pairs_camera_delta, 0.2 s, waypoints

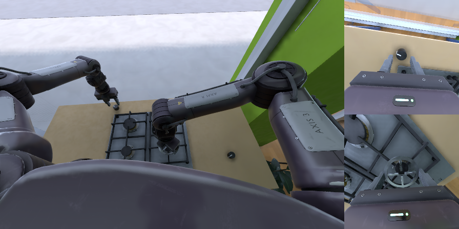R -24 154 589, 0 52 85, 77 55 -33, 91. L -380 -70 766, 0 53 85, 99 -12 8, 48. Base. Head 10 58. Camera 1529, 0 -52 -85

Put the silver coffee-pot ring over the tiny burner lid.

R: position x=+0 y=+3 z=+5 rotation rx=+0.0 ry=+0.2 rz=+0.2 grip=-2 | L: position x=-2 y=+11 z=+16 rotation rx=-0.1 ry=+0.0 rz=+0.0 | base forward=+0 left=+0 turn_left=+0.0 | head pan=+0.1 tilt=+0.0
